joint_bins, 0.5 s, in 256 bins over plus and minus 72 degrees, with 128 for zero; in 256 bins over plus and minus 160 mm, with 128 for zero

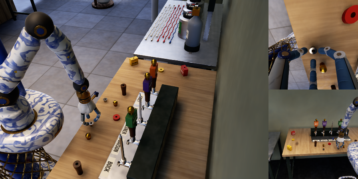R joints -37 35 4 136 -13 10 91, 296 203 45, 0 0 -100, 79 -61 0, 36, tips 0 -27 145, 22 12 146, -22 13 145. Torso joints 572. Base. Camera 816 -451 941, -28 70 -66, 94 33 -4

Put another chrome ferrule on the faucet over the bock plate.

125 136 125 126 128 121 128 73 128 128 128 129 129 128 127 128 129 128 128 128 128
